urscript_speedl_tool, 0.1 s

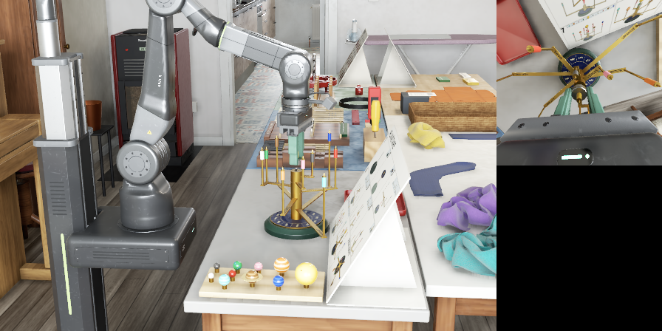R 107 472 1663, 0 100 0, -39 0 -92, 29. Camera 1435, -1 28 96, 100 2 0

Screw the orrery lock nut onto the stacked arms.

speedl(in_tool([-0.005, 0.005, 0.023, 0.00, 0.00, 0.00]), a=5)
rq_move(221)
